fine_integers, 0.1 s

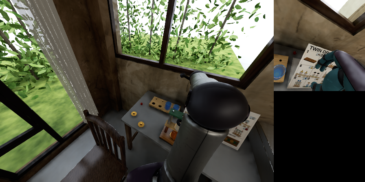R 461 -339 1077, 0 -1 -100, 40 -92 1, 34, tips 15 22 124, 24 71 125, 6 72 125, -10 40 66, -22 39 59. Base. Camera 24 143 1528, 78 -11 -62, -14 -99 0
46115,-33872,107728,30710,6332,-25,3430,1503,2202,12408,2363,7094,12529,634,7170,12481,-998,4019,6580,-2151,3901,5927,0,0,0

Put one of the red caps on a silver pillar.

46434,-34092,107535,30733,6336,-55,3421,1512,2120,12450,2362,7114,12533,632,7139,12528,-1000,4024,6567,-2114,3828,5947,3429,-3135,-20
